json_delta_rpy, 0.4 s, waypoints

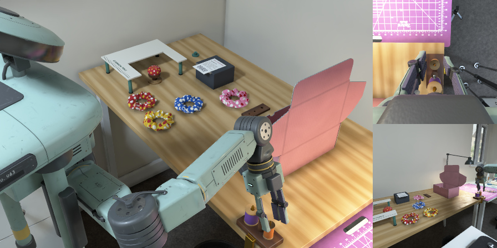R 471 -455 93, -9 -38 -92, -96 27 -2, 40. Base. Camera -229 -747 943, 62 50 -60, 63 -78 -1

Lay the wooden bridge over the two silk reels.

{"arm": {"position": {"x": 6.2, "y": 38.3, "z": 39.0}, "rotation": {"roll": 4.1, "pitch": -6.4, "yaw": -4.0}, "grip": 0.39}, "base": {"forward": 0.2, "left": -0.1, "turn_left": 0.0}}
